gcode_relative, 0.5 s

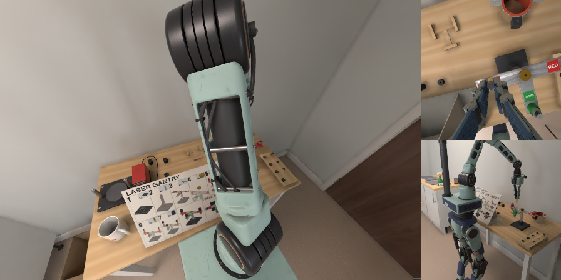R 428 -185 258, 12 0 -99, -1 -100 0, 12. Base. Camera -6 105 784, 65 -27 -71, -38 -93 0

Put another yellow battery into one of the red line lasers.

G91 G1 X-14.8 Y23.2 Z-0.3 A0.0 B0.1 C0.2 S0.0
